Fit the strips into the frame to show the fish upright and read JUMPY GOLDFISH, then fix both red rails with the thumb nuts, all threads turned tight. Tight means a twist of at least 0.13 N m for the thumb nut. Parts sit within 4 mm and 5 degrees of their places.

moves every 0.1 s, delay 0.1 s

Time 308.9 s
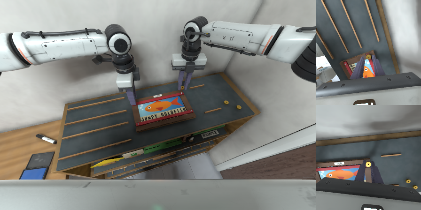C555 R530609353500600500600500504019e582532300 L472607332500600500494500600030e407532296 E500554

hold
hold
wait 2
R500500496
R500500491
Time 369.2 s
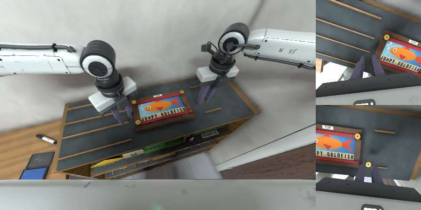C555 R545606329500600500596500528018e606530288 L471605306499600500562501579030e400530292 E500554

R476508495500495500500 L519504499500473499500e517498509
R484512497 L513504500500481500500e511499506
R492509498500499501500e494501504 L507502501500490500500e506502503
L502501500
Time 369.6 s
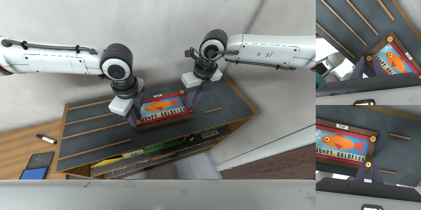C555 R536609326500600500594500533018e601530292 L479607306500600499529501596030e406530295 E500554

hold
hold
R500500500
hold
hold
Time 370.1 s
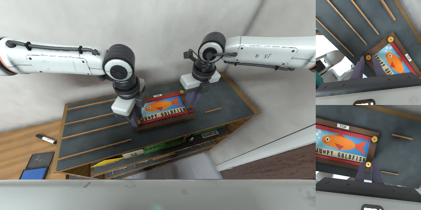C555 R536609326500600500594500533018e602530292 L479607306500600500529500596030e405530295 E500554

R503500493
R506500486
R505501489 L501502500501499500500
R502502496 L501504500
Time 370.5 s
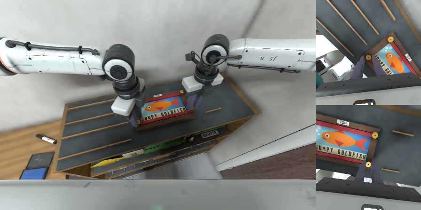C555 R537609323500600501594500533018e604530290 L479607306500600500528500596030e405530295 E500554

R500504500 L500506500500500500500
R500504500 L499507501
R500503500 L500507500
R500503500 L500506500
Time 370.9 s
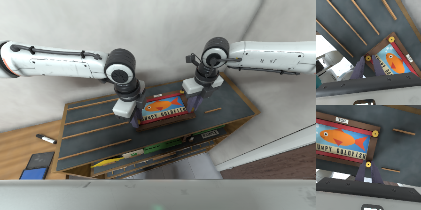C555 R537611322500600500594500533018e604531290 L479610306500600500528500596030e406531295 E500554

L500504500
R500502500 L500503500
R500501500500500499500
hold
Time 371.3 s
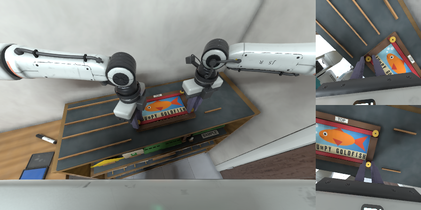C555 R537612322500600500594500533018e604531290 L479612306500600500528500596030e406533295 E500554

hold
L500500500500500500470
hold
hold
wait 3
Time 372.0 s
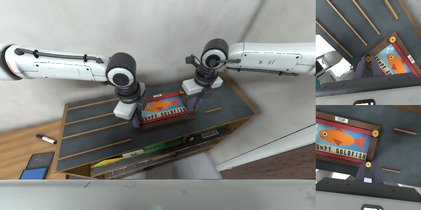C555 R537612322500600500594500533018e604531290 L479612306500600500528500596019e406533295 E500554

hold
hold
R500501500500512500509 L500500500500512500508
R500501501500527499500 L500500500500527500500
R500501501500541499500 L500500500500541500500
